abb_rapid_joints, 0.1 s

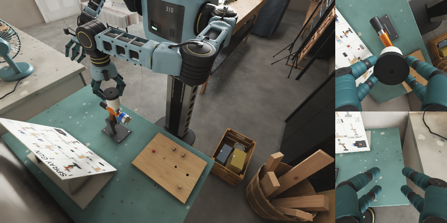R joints 61 120 -96 133 44 -16 134, 380 -440 1070, 71 3 -71, 3 -100 -1, 36, tips 19 -26 131, 19 26 131, -19 26 131, -19 -26 131. L joints 88 19 -86 93 -92 94 -131, 452 15 1132, 0 0 -100, -90 43 0, 44, tips 19 31 130, 19 -30 131, -19 -30 131, -19 31 131. Torso joints 852. Base. Camera 677 471 1559, -53 -40 -75, -64 77 4
T_ROB_R: MoveAbsJ [61.2,120.0,-95.7,133.0,44.1,-16.3,133.6], vmax, fine, tool0;
T_ROB_R: g_MoveTo 36.1;
T_ROB_R: Set_thumb [18.8,-26.1,130.9];
T_ROB_R: Set_index [18.6,26.2,130.7];
T_ROB_R: Set_middle [-18.6,25.7,130.8];
T_ROB_R: Set_ring [-18.6,-25.8,131.0];
T_ROB_L: MoveAbsJ [87.9,19.0,-85.6,93.1,-92.0,94.0,-131.4], vmax, fine, tool0;
T_ROB_L: g_MoveTo 44.4;
T_ROB_L: Set_thumb [19.1,30.5,130.5];
T_ROB_L: Set_index [18.6,-30.0,130.5];
T_ROB_L: Set_middle [-18.6,-29.6,130.6];
T_ROB_L: Set_ring [-18.6,31.1,130.7];
Set_torso [852.5];
Set_base [0.0,0.0,0.0];

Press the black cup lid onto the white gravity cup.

T_ROB_R: MoveAbsJ [61.1,120.1,-95.7,133.0,44.2,-16.2,133.6], vmax, fine, tool0;
T_ROB_R: g_MoveTo 36.4;
T_ROB_R: Set_thumb [18.9,-26.3,130.9];
T_ROB_R: Set_index [18.6,26.3,130.4];
T_ROB_R: Set_middle [-18.6,25.6,130.6];
T_ROB_L: MoveAbsJ [87.9,19.0,-85.6,93.1,-92.1,93.9,-131.4], vmax, fine, tool0;
T_ROB_L: g_MoveTo 45.5;
T_ROB_L: Set_thumb [19.1,32.7,130.4];
T_ROB_L: Set_index [18.6,-32.1,130.5];
T_ROB_L: Set_middle [-18.6,-31.8,130.6];
T_ROB_L: Set_ring [-18.6,32.8,130.7];
Set_base [0.0,-0.1,0.0];
